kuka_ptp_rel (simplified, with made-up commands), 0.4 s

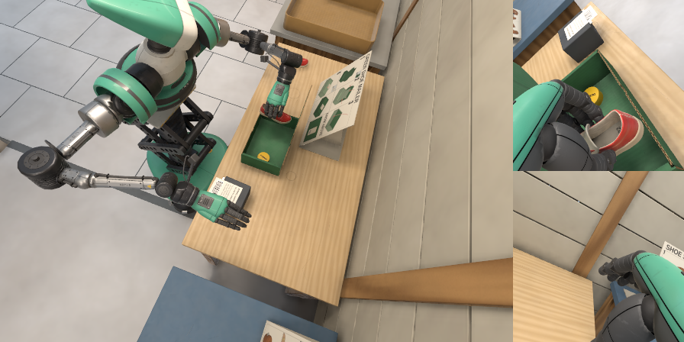R joints 48 97 -36 123 56 -27 54, 555 -330 1021, 48 20 -85, 87 0 49, 96, tips 15 -12 123, 21 106 124, 4 106 125, -13 107 122, -28 104 102. L joints 54 48 -29 112 92 -91 -35, 451 149 937, -1 0 -100, -10 99 1, 27, tips 15 -26 124, 21 -67 125, 4 -68 125, -12 -67 122, -28 -64 109. Torso joints 197. Base. Camera 678 -530 1840, -14 40 -91, 87 48 8

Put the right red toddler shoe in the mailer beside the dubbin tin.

R: PTP_REL {A1 0.05, A2 0.03, A3 0.02, A4 0.13, A5 -0.11, A6 -0.09, A7 0.14}
L: PTP_REL {A1 6.97, A2 -11.49, A3 -7.99, A4 -5.70, A5 -8.48, A6 1.66, A7 6.84}
L: GRIP(12.0)
